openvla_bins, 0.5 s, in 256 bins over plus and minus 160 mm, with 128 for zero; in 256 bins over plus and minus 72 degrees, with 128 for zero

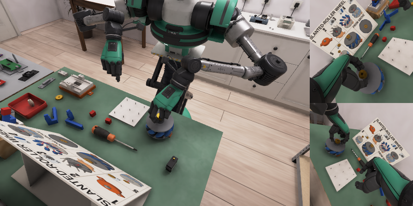R -148 -113 712, -4 72 69, 0 69 -72, 16, tips 15 25 125, 15 68 126, 6 44 74, -10 41 66, -21 39 59. L 21 47 665, -4 71 70, 76 -43 49, 35, tips 15 -22 125, 24 -72 125, 6 -72 125, -10 -41 66, -22 -39 59. Base. Camera 1408, 4 -72 -69

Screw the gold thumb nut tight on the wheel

128 128 128 128 128 128 42 128 128 128 128 128 128 128 128 128 128 128 128 128 128 128 127 127 127 130 80 82 64 128 127 127 128 135 128 128 129 128 128 128 128 128 128 128 128 128 128
